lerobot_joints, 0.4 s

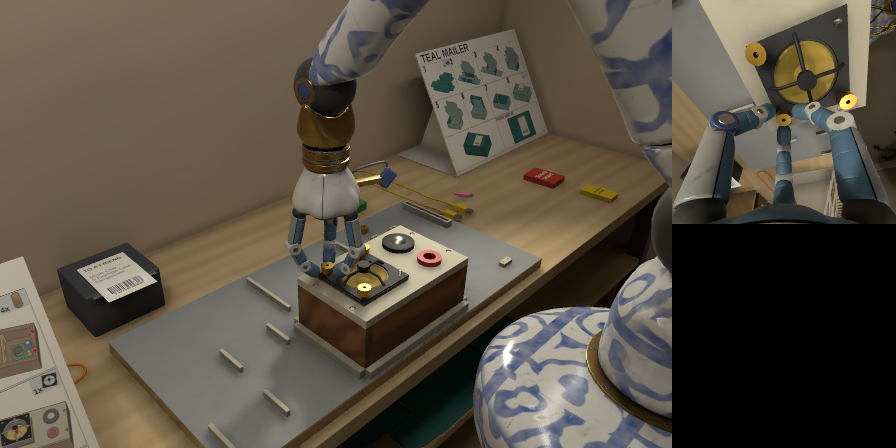R joints -20 28 -11 112 8 41 -126, 477 86 138, 0 0 -100, -66 75 0, 23, tips 0 -20 147, 17 10 147, -17 10 147. Torso joints 592. Base. Camera -30 545 584, 64 -60 -49, -68 -73 0
{"j1.pos": -20.5, "j2.pos": 28.3, "j3.pos": -10.9, "j4.pos": 111.9, "j5.pos": 8.1, "j6.pos": 40.6, "j7.pos": -126.4, "grip.pos": 16, "thumb_x.pos": 0.0, "thumb_y.pos": -19.7, "thumb_z.pos": 147.1, "index_x.pos": 16.6, "index_y.pos": 9.7, "index_z.pos": 146.7, "middle_x.pos": -16.6, "middle_y.pos": 9.5, "middle_z.pos": 146.8, "t1.pos": 591.9, "forward.pos": 0.0, "left.pos": 0.0, "turn_left.pos": 0.0}

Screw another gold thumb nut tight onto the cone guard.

{"j1.pos": -14.4, "j2.pos": 28.1, "j3.pos": -3.3, "j4.pos": 111.6, "j5.pos": 2.6, "j6.pos": 40.8, "j7.pos": -157.7, "grip.pos": 0, "thumb_x.pos": 0.0, "thumb_y.pos": -11.8, "thumb_z.pos": 147.1, "index_x.pos": 11.3, "index_y.pos": 6.5, "index_z.pos": 146.7, "middle_x.pos": -10.6, "middle_y.pos": 5.9, "middle_z.pos": 146.9, "t1.pos": 592.4, "forward.pos": 0.0, "left.pos": -0.1, "turn_left.pos": 0.0}
